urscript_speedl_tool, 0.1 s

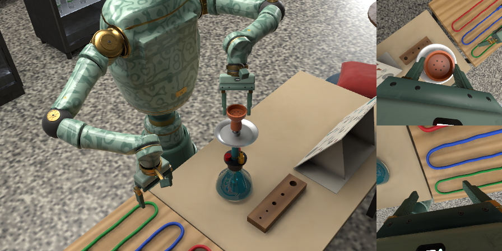R -165 999 794, 0 100 0, -70 0 -72, 110. L 110 816 970, -3 89 -46, -100 1 8, 67. Base. Camera 1213, -4 67 74, 100 6 0

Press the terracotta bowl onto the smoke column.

speedl(in_tool([0.000, 0.000, 0.000, 0.00, 0.00, 0.00]), a=5) # right
rq_move(0) # right
speedl(in_tool([0.001, 0.000, 0.006, 0.00, 0.00, 0.00]), a=5) # left
rq_move(123) # left
set_base([0.000, 0.000, 0.00])
